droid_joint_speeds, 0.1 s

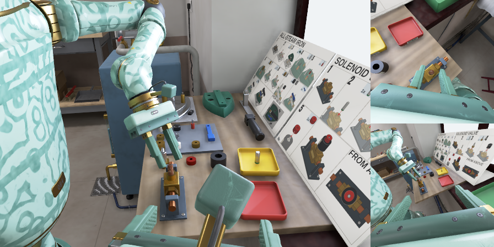R joints 17 55 2 111 -87 87 -82, 434 -249 236, 17 92 -36, 98 -20 -4, 110. L joints 100 42 -118 140 53 -63 -96, 375 74 110, 36 -42 -83, -76 -65 0, 35. Torso joints 298. Camera 421 -467 465, -1 90 -45, 100 -1 -5

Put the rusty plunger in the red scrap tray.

[-0.01, 0.00, 0.01, 0.00, 0.00, 0.00, 0.00, 0.00, -0.16, -0.04, -0.03, -0.08, -0.18, 0.00, 0.04, 0.71, 0.000]
